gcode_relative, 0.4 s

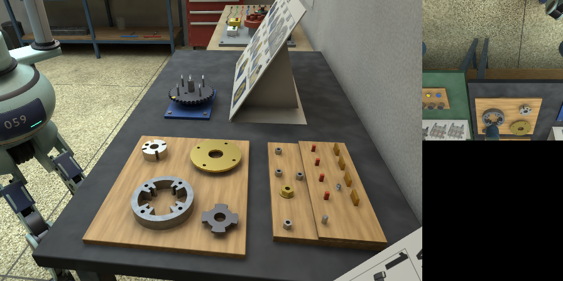R 343 -222 1159, 1 0 -100, 0 100 0, 142, tips 0 -82 147, 71 41 147, -71 41 147. Base. Camera 964 -251 1246, -51 65 -57, 80 60 -3

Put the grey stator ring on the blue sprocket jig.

M100 (base) 90.3 -0.6 9.9
